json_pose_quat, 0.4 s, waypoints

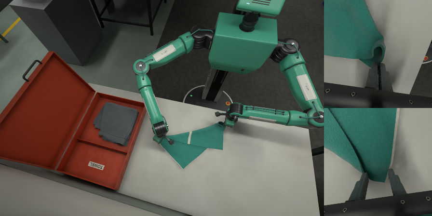R 648 -343 839, -1 0 -100, 94 -33 -1, 42. L 434 61 853, -1 1 -100, -100 0 1, 4. Base. Camera 946 -213 1944, -42 -15 -89, -26 96 -4
{"right": {"position": [0.648, -0.343, 0.839], "rotation": [0.002, -0.815, -0.579, 0.003], "gripper": 0.042}, "left": {"position": [0.434, 0.061, 0.853], "rotation": [0.001, 0.705, -0.709, -0.008], "gripper": 0.004}, "base": [0.000, 0.000, 0.000]}

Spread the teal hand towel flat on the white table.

{"right": {"position": [0.643, -0.342, 0.871], "rotation": [0.001, -0.806, -0.592, 0.001]}, "left": {"position": [0.433, 0.061, 0.854], "rotation": [-0.023, 0.708, -0.706, 0.020], "gripper": 0.000}}
